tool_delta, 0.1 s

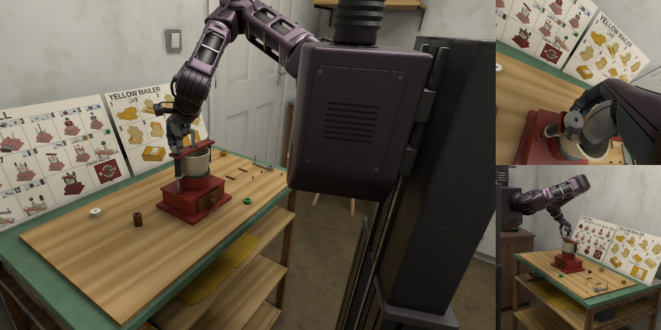R -173 304 721, 0 100 -1, -52 0 86, 19, tips 12 23 104, 20 55 106, 5 55 105, -9 36 47, -18 35 43. Base. Camera 523, 2 43 90, 100 -5 0

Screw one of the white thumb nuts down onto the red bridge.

R499500499500499558485t505510498i499490497m500493498r500500500l500500500 B500500500
